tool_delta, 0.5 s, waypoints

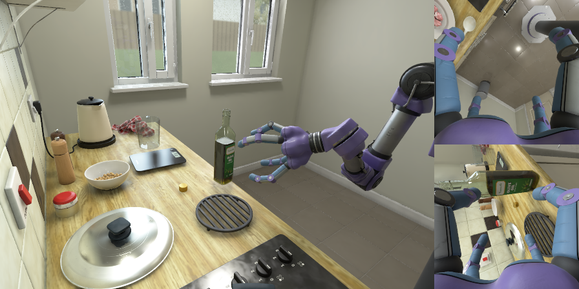R 136 329 706, -80 42 43, -7 65 -76, 135, tips 0 -77 179, 77 0 179, 0 77 179, -77 0 179. L 746 45 77, 0 100 0, -54 0 84, 195, tips 0 110 179, 110 0 179, 0 -110 179, -110 0 179. Camera 494, 1 39 92, 100 -4 0

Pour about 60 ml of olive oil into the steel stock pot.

R516493513511527515501t500500500i500500500m500500500r500500500 L500500500500500500500
